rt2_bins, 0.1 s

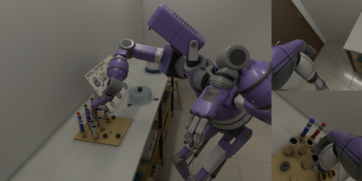R 569 -176 95, 0 0 -100, 88 -48 1, 36, tips 15 21 124, 24 72 125, 6 72 125, -10 40 66. L 330 400 340, 0 0 -100, -92 -39 0, 96, tips 15 12 123, 21 -106 124, 4 -106 125, -13 -107 122. Base. Camera 634 806 731, -25 -86 -45, -95 31 -7

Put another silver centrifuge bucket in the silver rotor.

0 128 128 128 128 128 128 176 128 132 128 128 124 128 128 124 128 128 128 128 128 128 128 128 128 128 0 128 128 128 128 128 128 128 128 128 128 128 128 128 128 128
